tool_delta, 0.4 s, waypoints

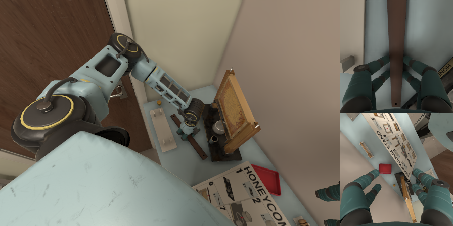R 265 228 -21, 0 100 0, -97 0 25, 68, tips 18 -42 131, 19 42 131, -19 42 131, -19 -43 131. L 91 643 291, 0 100 0, 85 0 53, 25, tips 19 21 132, 19 -21 131, -19 -21 132, -19 21 131. Base. Camera 1518, 0 84 55, 100 0 0

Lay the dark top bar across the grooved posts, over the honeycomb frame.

R500500500500500500501t500500501i500499500m500501500r500500500 L500499502500500500481t500473487i500538479m500538479r500464479 B500500500
